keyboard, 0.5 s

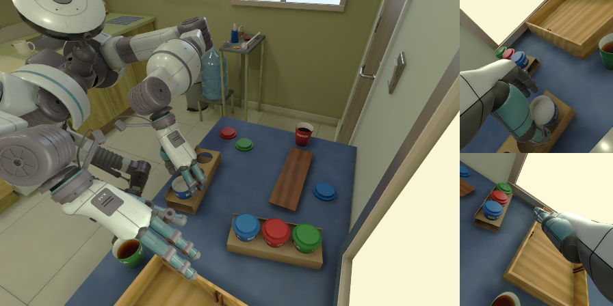R -192 462 241, 1 100 -1, 89 -1 -45, 35, tips 73 128 92, 37 177 120, 7 189 126. L -155 532 475, -5 100 5, -74 -7 67, 82, tips 21 -7 153, 30 -110 155, 6 -109 154. Camera 631, -2 67 74, 100 3 0

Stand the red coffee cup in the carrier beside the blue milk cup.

R> x1 L> d73 r26 w45 q2
